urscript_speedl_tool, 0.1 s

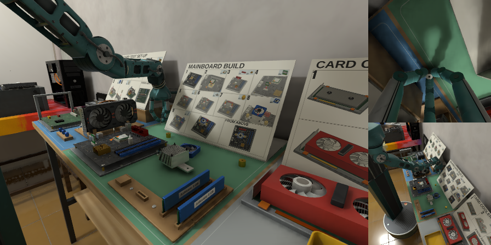R -111 240 866, -1 100 0, -25 0 -97, 9, tips 0 -13 152, 10 6 152, -12 7 152. Base. Camera 1060, -1 29 96, 100 2 0

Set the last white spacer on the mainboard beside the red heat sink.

speedl(in_tool([0.000, 0.000, 0.000, 0.00, 0.00, 0.00]), a=5)
rq_move(255)
set_thumb([0.000, 0.000, 0.000])
set_index([0.000, 0.000, 0.000])
set_middle([0.000, 0.000, 0.000])
set_base([0.000, 0.000, 0.00])
